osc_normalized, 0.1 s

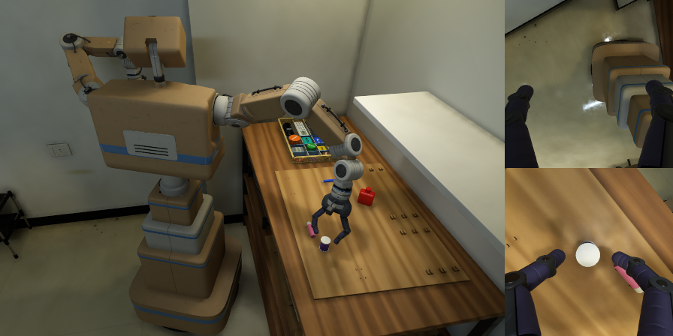R -229 -635 75, -27 13 -96, 42 91 0, 54, tips 0 -36 146, 0 35 147. L 306 270 165, 0 0 -100, 0 -100 0, 126, tips 0 75 146, 0 -74 147. Base. Camera -973 -532 882, 78 15 -60, 20 -98 1

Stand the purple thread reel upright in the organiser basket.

[0.001, 0.000, -0.005, 0.000, 0.000, 0.000, 0.17, 0.000, 0.018, 0.002, 0.000, -0.017, 0.000, 0.000, 0.000, 0.000, 0.000, 0.000, 0.000, -1.00, 0.000, 0.000, 0.000, 0.000, 0.000, 0.000, 0.000, 0.000, 0.000]
